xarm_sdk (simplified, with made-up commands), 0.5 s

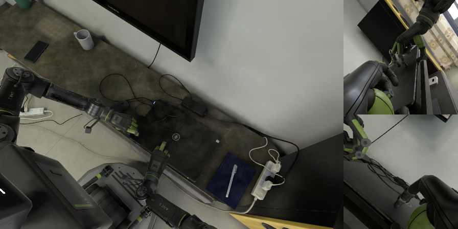R 383 -47 44, 52 23 -82, 75 32 57, 40, tips 17 17 108, 21 59 126, 4 83 125, -10 40 66, -22 39 60. L 360 105 43, 16 -53 -83, -26 79 -55, 24, tips 16 -20 106, 17 -74 107, 6 -44 75, -10 -40 66, -21 -39 60. Camera 257 -230 1029, 28 25 -93, 67 -74 0
right.set_servo_cartesian([383.0, -46.6, 44.5, 145.1, -0.2, 113.3])
right.set_gripper_position(352)
right.move_thumb(17.2, 16.5, 108.3)
right.move_index(20.7, 59.4, 125.5)
right.move_middle(4.0, 83.1, 125.3)
right.move_ring(-9.9, 40.3, 66.5)
right.move_little(-21.6, 39.1, 59.8)
left.set_servo_cartesian([359.9, 104.9, 43.2, -146.6, -0.4, -162.4])
left.set_gripper_position(215)
left.move_thumb(16.2, -19.5, 106.3)
left.move_index(16.7, -74.0, 107.2)
left.move_middle(6.1, -43.7, 74.8)
left.move_ring(-10.0, -40.1, 66.4)
left.move_little(-20.8, -38.8, 59.7)

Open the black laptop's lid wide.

right.set_servo_cartesian([381.8, -44.0, 46.7, 145.4, -0.3, 113.3])
right.set_gripper_position(323)
right.move_thumb(16.0, 19.6, 106.0)
right.move_index(20.7, 59.4, 125.6)
right.move_middle(4.1, 82.7, 124.6)
right.move_ring(-10.7, 40.4, 66.0)
right.move_little(-21.2, 39.1, 59.4)
left.set_servo_cartesian([359.3, 102.4, 36.2, -146.6, -0.3, -162.4])
left.set_gripper_position(217)
left.move_thumb(16.3, -18.8, 105.9)
left.move_index(16.3, -73.9, 107.3)
left.move_middle(6.1, -43.7, 74.9)
left.move_ring(-10.1, -39.5, 66.0)
left.move_little(-20.4, -38.8, 59.7)
